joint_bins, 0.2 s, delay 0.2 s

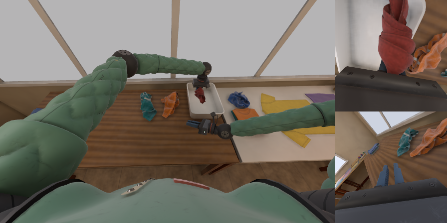R joints 87 61 -139 131 91 28 170, 514 -140 184, 41 88 -23, 79 -47 -40, 15. L joints 84 -1 -105 68 90 -73 -106, 812 -250 168, 0 0 -100, -6 100 0, 14. Torso joints 842. Base. Head 0 52. Camera 140 -7 794, 61 0 -79, 0 -100 0

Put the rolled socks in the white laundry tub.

128 128 128 128 128 128 128 36 128 128 128 128 128 128 128 23 128 128 128 128 128 128
